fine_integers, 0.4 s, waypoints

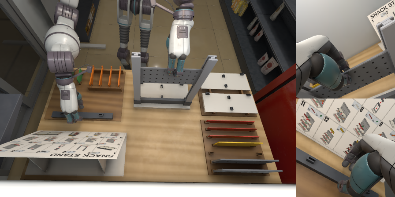R 835 -32 921, 0 0 -100, 98 22 0, 38, tips 21 29 153, 30 87 155, 6 87 155. L 667 343 1163, 14 3 -99, -95 -26 -14, 1, tips 22 -47 153, 30 -68 154, 7 -69 154. Base. Camera 1056 322 1639, -46 -7 -89, -23 97 4
83531,-3193,92051,19650,24471,4,3764,2128,2889,15291,3021,8691,15462,587,8696,15495,66696,34350,116271,-24047,18382,-1401,140,2211,-4674,15318,2996,-6763,15448,652,-6944,15398,0,0,0

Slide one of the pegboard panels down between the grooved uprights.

83543,-3206,92017,19656,24480,8,3768,2183,2861,15291,2941,8712,15458,590,8698,15492,66638,34422,107484,-24054,18337,-1465,0,2681,-6764,14520,2925,-5544,14958,667,-6379,15140,4,-9,0
